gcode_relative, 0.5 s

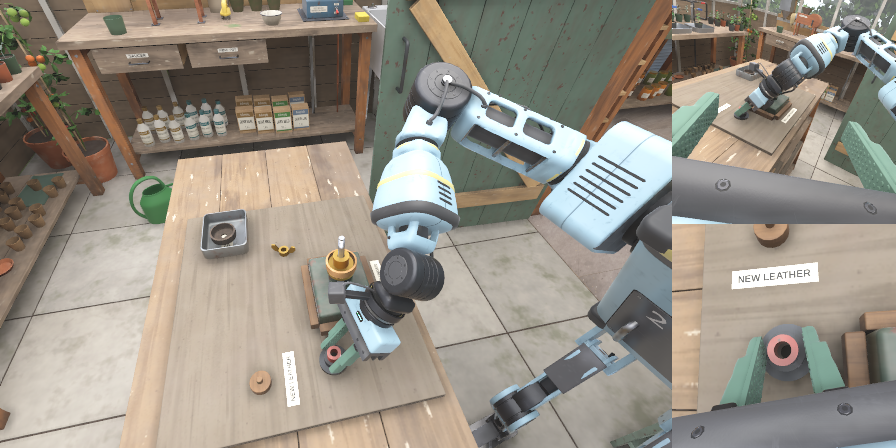R 571 -293 38, 59 -4 -80, -9 -100 -2, 33. L 413 92 293, 15 -99 -7, -99 -15 0, 110. Base. Camera 677 -74 604, -31 -63 -71, -90 44 1

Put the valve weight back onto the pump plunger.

T1 G91 G1 X-0.6 Y-1.2 Z61.0 A0.1 B0.0 C-2.3 S0.0
